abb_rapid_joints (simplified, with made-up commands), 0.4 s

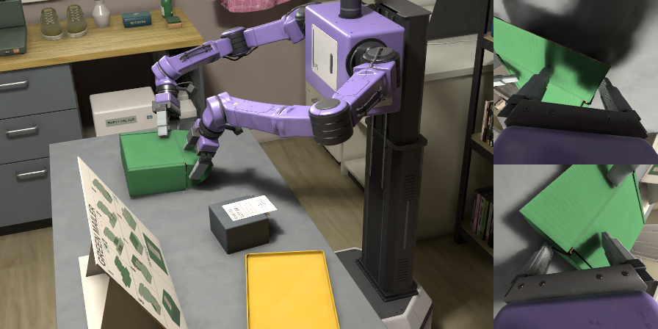R joints 64 42 111 86 -63 -71 81, 588 -93 68, 15 63 -77, 40 67 62, 94. L joints 84 48 86 106 -89 -60 80, 554 90 68, 36 -39 -85, 5 92 -40, 94. Torso joints 723. Base. Camera 808 1725 923, -21 -86 -47, -96 27 -5
T_ROB_R: MoveAbsJ [64.4,41.9,111.0,86.2,-63.4,-71.1,80.5], v10, fine, tool0;
T_ROB_R: g_MoveTo 94.0;
T_ROB_L: MoveAbsJ [83.6,47.7,85.5,106.5,-89.1,-59.8,80.2], v10, fine, tool0;
T_ROB_L: g_MoveTo 94.0;
Set_torso [722.6];
Set_base [0.0,0.0,0.0];

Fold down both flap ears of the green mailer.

T_ROB_R: MoveAbsJ [64.5,41.5,111.0,85.5,-63.2,-71.1,80.3], v10, fine, tool0;
T_ROB_L: MoveAbsJ [83.2,47.6,85.5,105.7,-89.2,-58.4,79.4], v10, fine, tool0;
